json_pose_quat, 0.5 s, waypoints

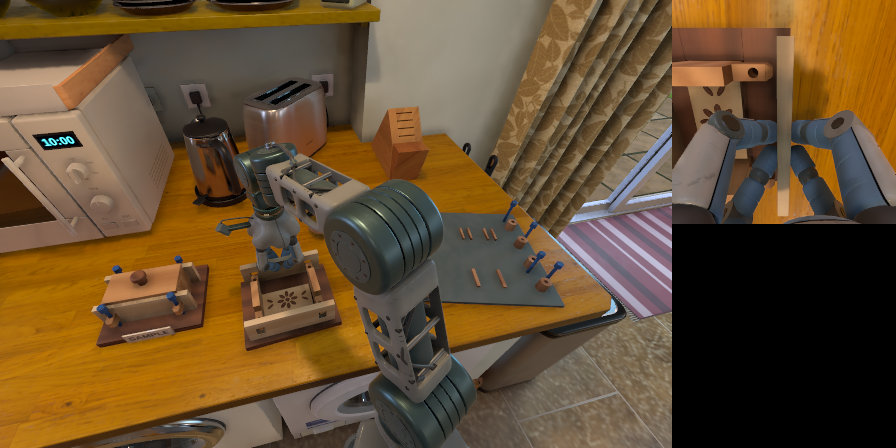R 367 469 76, 0 1 -100, 99 -13 0, 16, tips 0 -17 156, 18 0 156, 0 17 156, -18 0 156. Base. Head 21 45. Camera 16 192 624, 66 25 -71, 36 -93 0
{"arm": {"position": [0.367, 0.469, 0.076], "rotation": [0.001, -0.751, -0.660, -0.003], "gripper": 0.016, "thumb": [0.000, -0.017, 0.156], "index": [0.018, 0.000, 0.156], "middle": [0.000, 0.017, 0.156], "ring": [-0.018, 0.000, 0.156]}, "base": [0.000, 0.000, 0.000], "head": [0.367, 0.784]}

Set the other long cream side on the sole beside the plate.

{"arm": {"position": [0.355, 0.459, 0.076], "rotation": [0.000, -0.750, -0.662, -0.003], "gripper": 0.001, "thumb": [-0.001, 0.005, 0.143], "index": [-0.017, -0.001, 0.132], "middle": [-0.002, -0.017, 0.132], "ring": [0.012, -0.001, 0.136]}}
